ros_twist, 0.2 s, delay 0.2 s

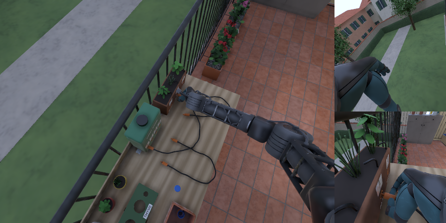R 620 -236 38, 29 42 -86, 62 -77 -17, 0, tips 15 36 105, 18 57 108, 7 45 63, -10 43 56. L 535 341 716, 0 0 -100, -100 0 0, 96, tips 15 12 123, 21 -106 124, 4 -106 125, -13 -107 122. Base. Head -19 66. Camera 215 -20 850, 39 -13 -91, -32 -95 0

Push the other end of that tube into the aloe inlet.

right_twist: {linear: {x: 0.022, y: 0.021, z: 0.012}, angular: {x: 0.07, y: -0.10, z: -0.25}}
right_gripper: {position: 0.000}
right_thumb: {thumb_x: 0.000, thumb_y: 0.000, thumb_z: 0.000}
right_index: {index_x: 0.000, index_y: 0.000, index_z: 0.000}
right_middle: {middle_x: 0.000, middle_y: 0.000, middle_z: 0.000}
right_ring: {ring_x: 0.000, ring_y: 0.000, ring_z: 0.000}
left_twist: {linear: {x: 0.000, y: 0.000, z: 0.000}, angular: {x: 0.00, y: 0.00, z: 0.00}}
left_gripper: {position: 0.096}
left_thumb: {thumb_x: 0.000, thumb_y: 0.000, thumb_z: 0.000}
left_index: {index_x: 0.000, index_y: 0.000, index_z: 0.000}
left_middle: {middle_x: 0.000, middle_y: 0.000, middle_z: 0.000}
left_ring: {ring_x: 0.000, ring_y: 0.000, ring_z: 0.000}
cmd_vel: {linear: {x: 0.000, y: 0.000}, angular: {z: 0.00}}
head: {pan: 0.00, tilt: 0.00}
